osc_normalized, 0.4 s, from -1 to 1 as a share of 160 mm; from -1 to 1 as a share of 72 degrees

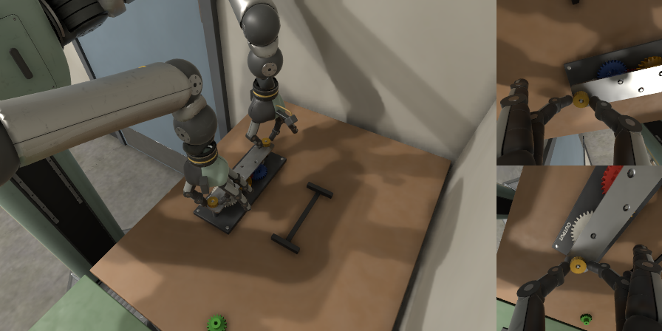R 456 159 927, 0 0 -100, 81 59 0, 23, tips 0 -23 145, 23 86 142, 0 18 146, -23 78 145. L 456 395 927, 0 1 -100, -33 -95 -1, 24, tips 0 24 145, 23 -83 144, 0 -18 146, -23 -89 140. Base. Camera 783 -139 1527, -39 53 -75, 83 55 -5

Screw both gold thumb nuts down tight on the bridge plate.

[-0.006, -0.002, 0.015, -0.001, 0.000, 0.677, 0.51, 0.000, -0.031, 0.001, 0.000, 0.000, 0.000, 0.000, 0.032, 0.003, 0.000, 0.000, 0.000, -0.004, -0.004, 0.012, 0.002, -0.004, 0.648, 0.51, 0.000, 0.029, -0.004, 0.000, -0.028, -0.016, 0.000, -0.027, 0.002, 0.000, -0.014, -0.010, 0.000, 0.000, 0.000]
